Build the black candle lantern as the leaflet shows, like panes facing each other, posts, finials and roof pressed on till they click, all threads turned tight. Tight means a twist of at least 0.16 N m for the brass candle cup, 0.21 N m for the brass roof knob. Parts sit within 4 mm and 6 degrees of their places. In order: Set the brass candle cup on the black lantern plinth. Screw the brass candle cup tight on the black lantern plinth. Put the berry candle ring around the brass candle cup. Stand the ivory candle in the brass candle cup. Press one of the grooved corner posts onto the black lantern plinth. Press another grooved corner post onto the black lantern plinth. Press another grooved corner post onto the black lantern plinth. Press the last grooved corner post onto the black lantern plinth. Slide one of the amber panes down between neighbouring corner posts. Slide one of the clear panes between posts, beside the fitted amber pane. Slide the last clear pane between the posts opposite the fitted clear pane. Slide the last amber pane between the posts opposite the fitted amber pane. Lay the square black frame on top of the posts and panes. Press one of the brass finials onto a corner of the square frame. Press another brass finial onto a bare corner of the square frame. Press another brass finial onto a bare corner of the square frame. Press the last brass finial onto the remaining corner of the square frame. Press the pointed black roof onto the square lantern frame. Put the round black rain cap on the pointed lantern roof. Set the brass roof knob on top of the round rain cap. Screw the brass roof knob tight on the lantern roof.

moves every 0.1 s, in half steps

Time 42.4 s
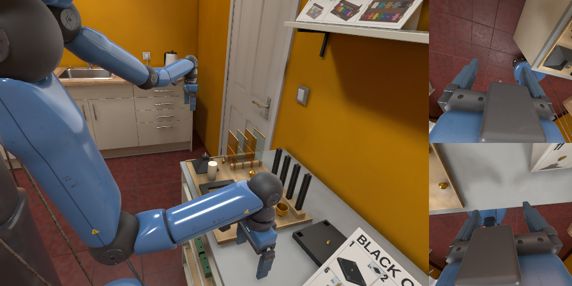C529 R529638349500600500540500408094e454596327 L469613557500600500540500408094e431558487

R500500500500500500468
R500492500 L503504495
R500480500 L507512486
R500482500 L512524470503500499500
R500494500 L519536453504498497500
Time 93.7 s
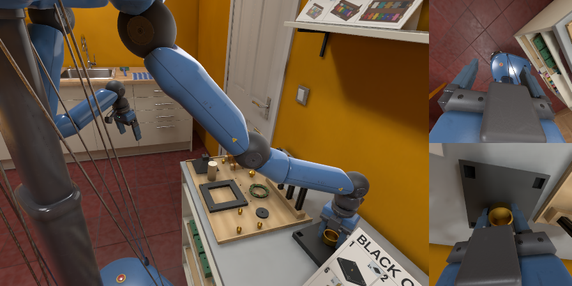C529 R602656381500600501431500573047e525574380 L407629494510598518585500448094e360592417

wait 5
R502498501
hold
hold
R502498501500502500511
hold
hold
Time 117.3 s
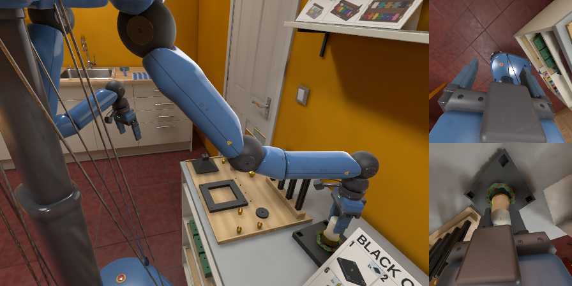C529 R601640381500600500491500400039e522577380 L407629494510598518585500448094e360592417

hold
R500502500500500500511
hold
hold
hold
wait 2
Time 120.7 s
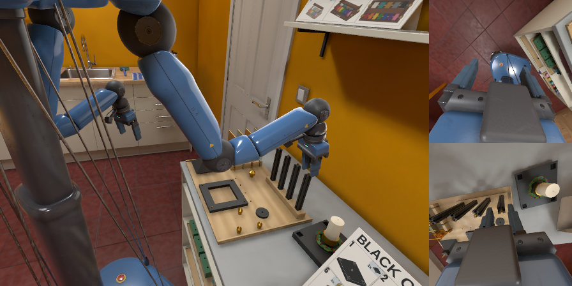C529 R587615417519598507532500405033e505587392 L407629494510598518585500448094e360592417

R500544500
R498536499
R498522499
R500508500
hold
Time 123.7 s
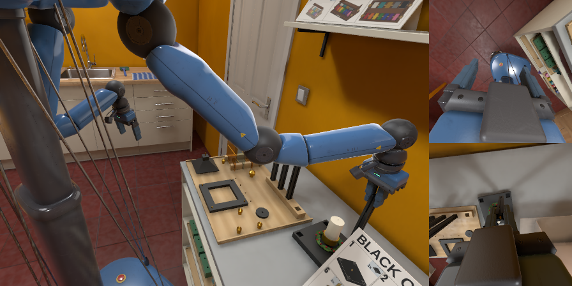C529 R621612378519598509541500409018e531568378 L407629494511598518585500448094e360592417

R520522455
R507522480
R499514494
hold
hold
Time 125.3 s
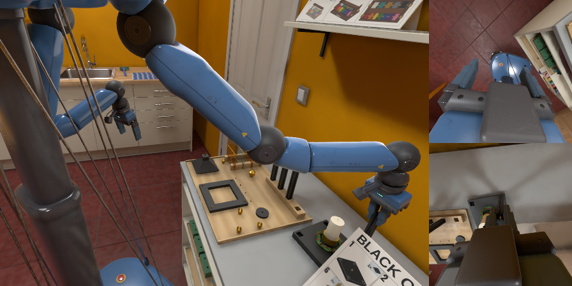C529 R623623373519598509542500409018e532566375 L407629494511598518585500448094e360592417

R500510500
R500516500
R500522500
R500528500
R500530500
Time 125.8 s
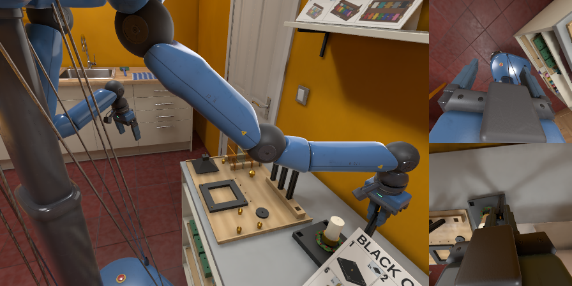C529 R623623373520598509542499409018e533565375 L406629494511598518585500448094e360591417

R500532500
hold
hold
hold
R497520500
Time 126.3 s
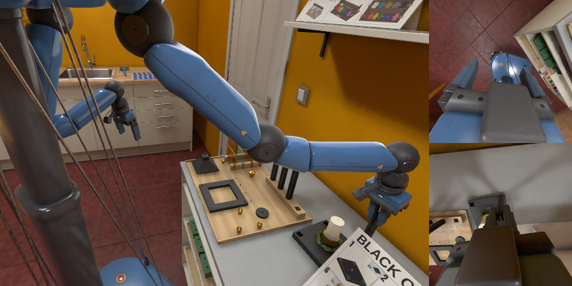C529 R623623373520598509542499409018e533566374 L406629494511598518585500448094e360592417

R497508500
R497500500
R497496500
hold
hold
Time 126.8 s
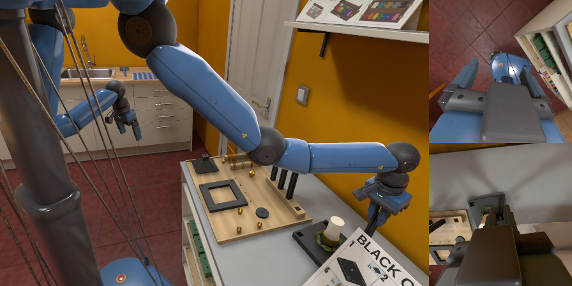C529 R623623373520598509542500409018e532567375 L407629494510598518585500448094e360592417

R497498500
R498500499499500502511
R497502500
hold
hold
R500500500
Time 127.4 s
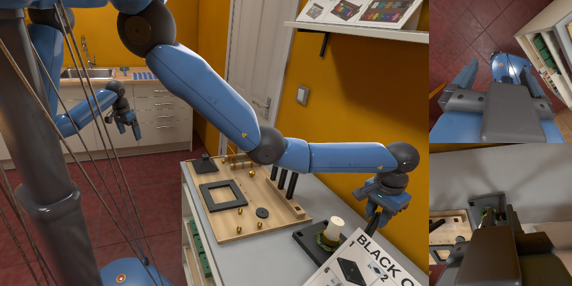C529 R623624373520598509542500409029e532567375 L407629494510598518585500448094e360592417

hold
hold
hold
R500488500
R500474500
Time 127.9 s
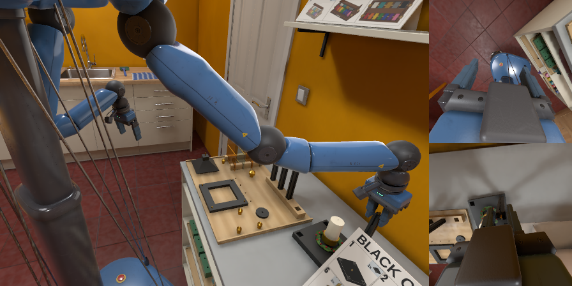C529 R623622373519598508542499409029e532566375 L407629494510598518585500448094e360592417

R500458500
R498448503
R492452524
R484464550500502503504
R473480572
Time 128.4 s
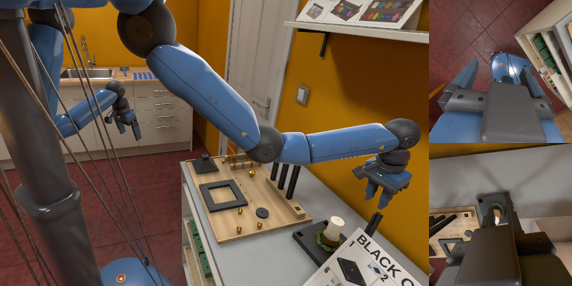C529 R621610381519598508541500409029e532567377 L407629494510598518585500448094e360592417

R467492587499502502500
R459500594500504500500
R454500590500504500500
R450500587500504500500
R445500583500504500500
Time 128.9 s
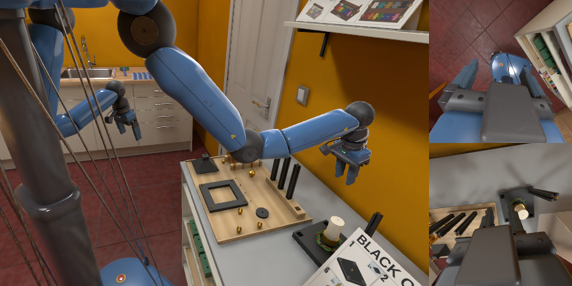C529 R608610406519598507538499407033e523575388 L407629494510598518585500448094e360592417

R440500580502504501500
R437498578502504501500
R432498574500504500500
R431498569500504500500
R436498558502504501500
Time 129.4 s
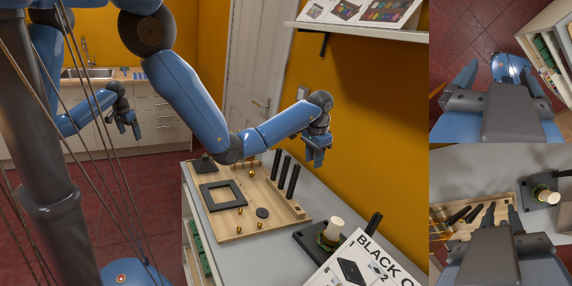C529 R590609426520598506534499406033e511583396 L407629494510598518585500448094e360592417

R444502546502504501500
R462508529
R477510515
R490508507
hold
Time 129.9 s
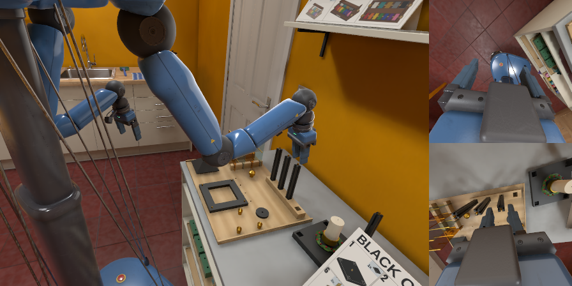C529 R582611432520598507532500405033e504586398 L407629494510598518585500448094e360592417

R500500500
hold
R500500500
R500510500
R500524500
R500538500
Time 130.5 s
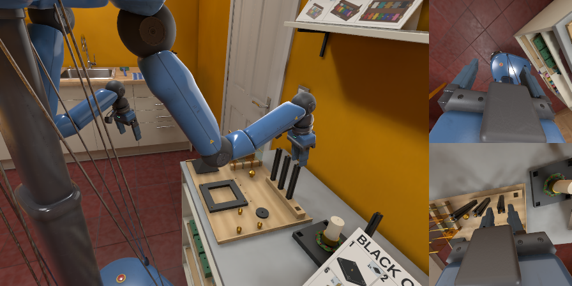C529 R582615432519598507533500405033e503587398 L407629494510598518585500448094e360592417

R498546499
R500542500
R500530500
R498514499
hold
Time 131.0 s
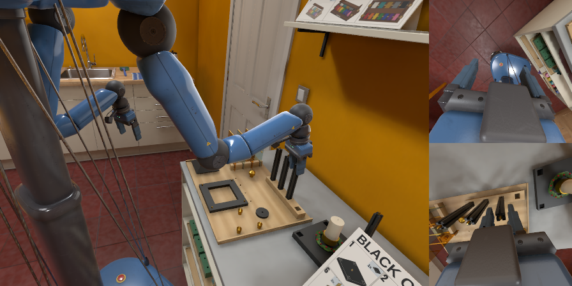C529 R582623432519598507533500405033e501588397 L407629494510598518585500448094e360592417

R500498500
R500498500500502500467
hold
hold
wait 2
R500500500
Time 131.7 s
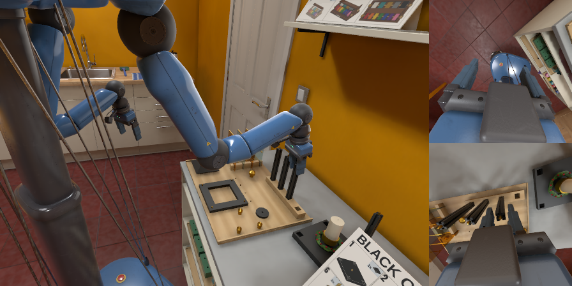C529 R582623432519598506532500405031e501588397 L407629494510598518585500448094e360592417

hold
hold
hold
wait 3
R500488500
R500474500
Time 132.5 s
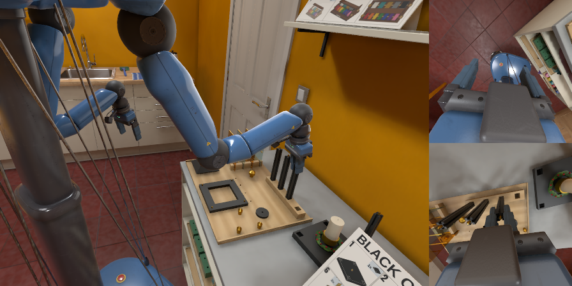C529 R582622432519598506532500405018e501588397 L407629494510598518585500448094e360592417

R500458500
R505450496500498500500
R528458478500496500500
R552476459500494500500
R565492441500494500500
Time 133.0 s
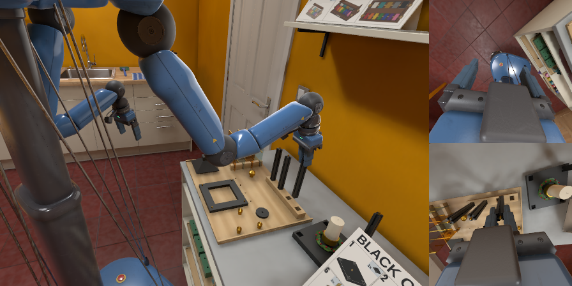C529 R588612427519598507534500406018e508585397 L407629494511598518585500448094e360592417

R569500431500494500500
R567504428500494500500
R563504427498494499500
R550506435500494497500
R538508444501494498500
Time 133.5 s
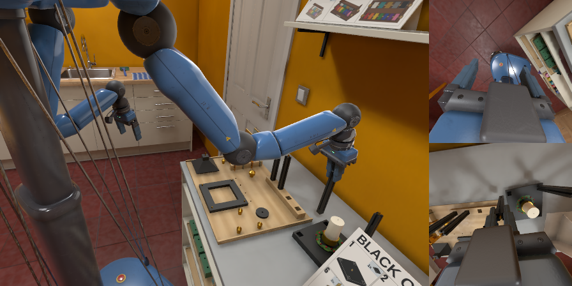C529 R606614408519598508540500408018e519578390 L407629494510598518585500448094e360592417

R524510460
R514510478
R506506492
hold
hold
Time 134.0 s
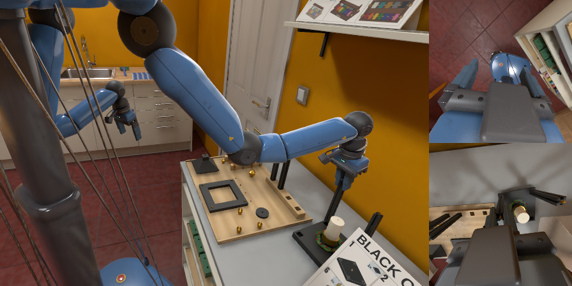C529 R610616402519598509541500409018e521577387 L407629494510598518585500448094e360592417

hold
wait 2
R498498499
hold
hold
R500508500
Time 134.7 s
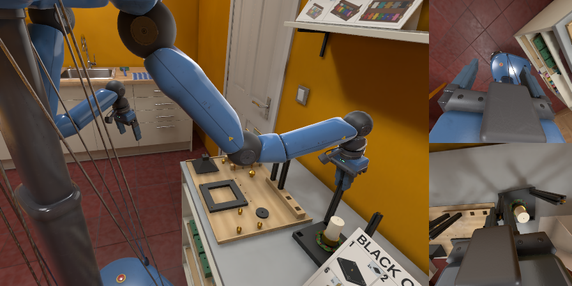C529 R610616402519598509541500409018e521577387 L407629494510598518585500448094e360592417

R498518499
R498522499
R501522498
R500520500
R500518500
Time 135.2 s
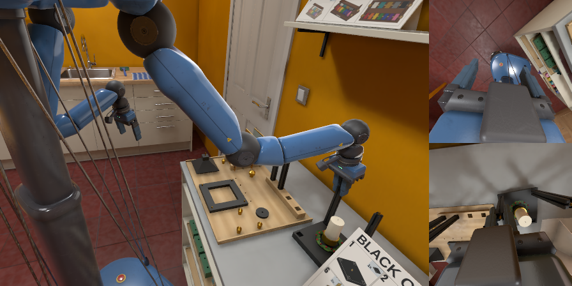C529 R610622402519598509541500409018e520578387 L407629494510598518585500448094e360592417

R498510499
hold
hold
hold
R500508500
R500514500
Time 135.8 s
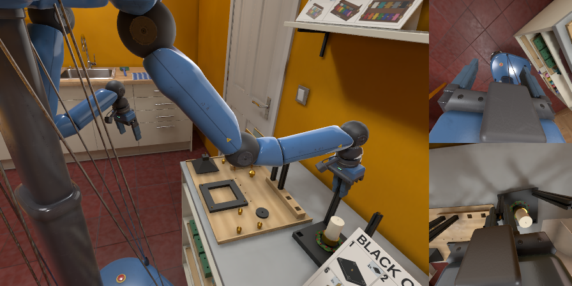C529 R610623402519598509541500409018e520578387 L407629494510598518585500448094e360592417

R500520500
R500524500
R500526500
R500528500
hold
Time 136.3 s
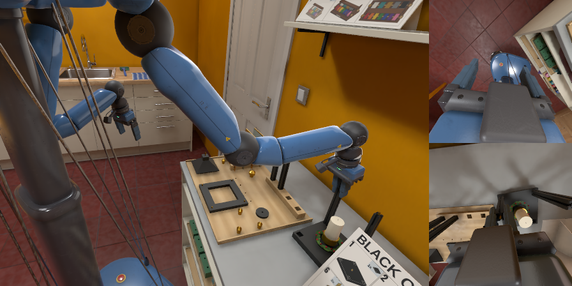C529 R610623402520598509541500409018e520577387 L406629494511598518585500448094e360591417

hold
hold
R498518499
R498506499
R498500499
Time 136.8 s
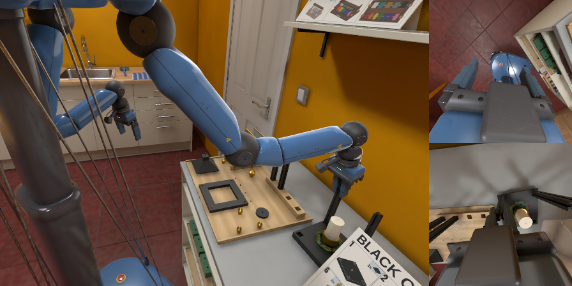C529 R610623402520598509541500409018e520578387 L407629494510598518585500448094e360592417

R498496499
R497494498
hold
R498494499
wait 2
R498496499
R498500499499500502511
hold
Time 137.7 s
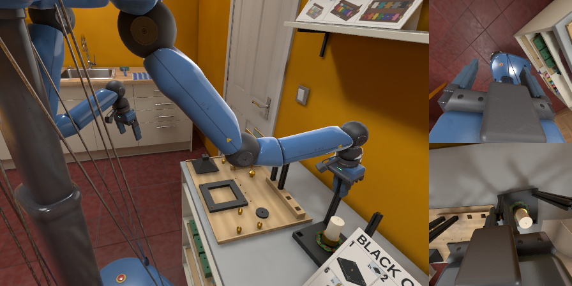C529 R610623402519598509541500409018e520578387 L407629494510598518585500448094e360592417

hold
hold
R498500499
hold
hold
hold
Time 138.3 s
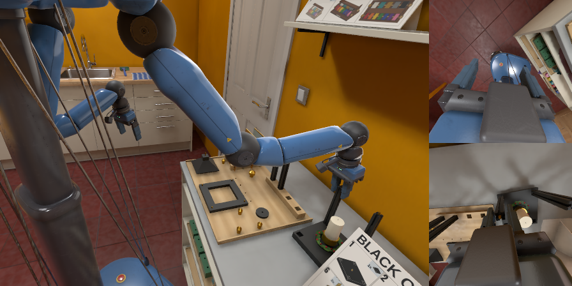C529 R610624402519598508541500409029e520578387 L407629494510598518585500448094e360592417

R499486502
R500470500
R500454500
R496446505
R486454529
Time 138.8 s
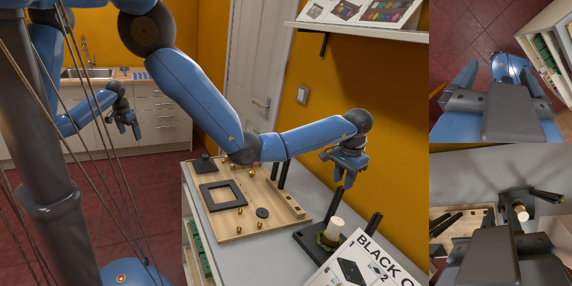C529 R609614402519598508541500409029e521577388 L407629494510598518585500448094e360592417

R472468559500502500504
R458482578499504502500
R448492589499506502500
R443496592500506500500
R438498589500506500500
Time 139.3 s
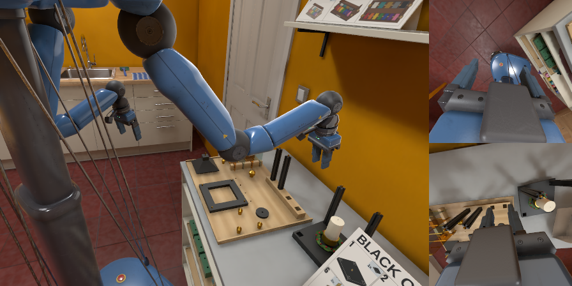C529 R598609424519598507538499407033e515580397 L407629494510598518585500448094e360592417

R435498584502506501500
R434500578502504501500
R436502568500504500500
R443504558500504500500
R459508540502504501500
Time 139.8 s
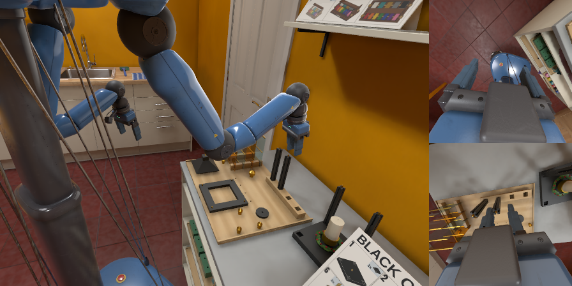C529 R579610445520598506533500406033e505584404 L407629494510598518585500448094e360592417

R476510522
R490508507
R497504500
hold
hold
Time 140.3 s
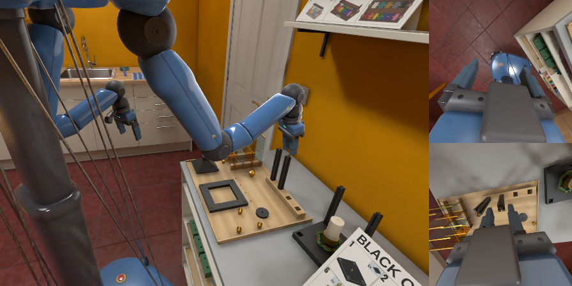C529 R577611447519598507532500405033e503585404 L407629494510598518585500448094e360592417

R500510500
R500524500
R500538500
R503546500
R501540498
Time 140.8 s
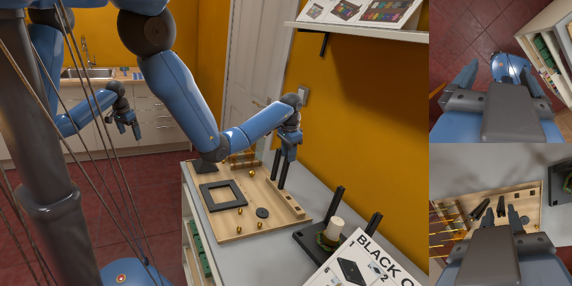C529 R578620447519598507532500405033e501586403 L407629494510598518585500448094e360592417

R498528499
R498514499
R500504500
hold
R500498500500500500467
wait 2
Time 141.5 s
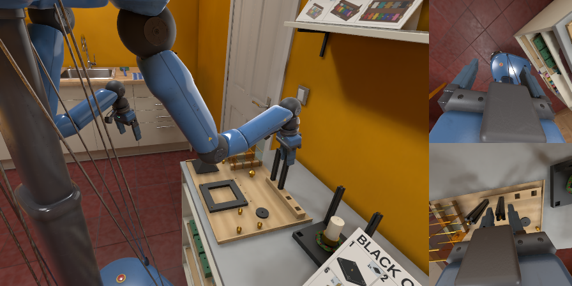C529 R577623446519598507532500405033e500587403 L407629494510598518585500448094e360592417

hold
hold
hold
hold
hold
R499486502
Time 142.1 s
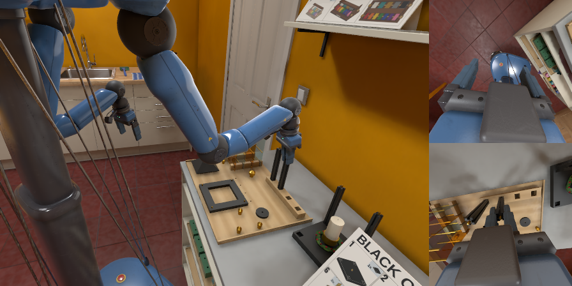C529 R577623446519598507532500405018e500587403 L407629494510598518585500448094e360592417

R500470500
R501452498
R500442493501504498500
R499442467502514497500
R497448439503524492500
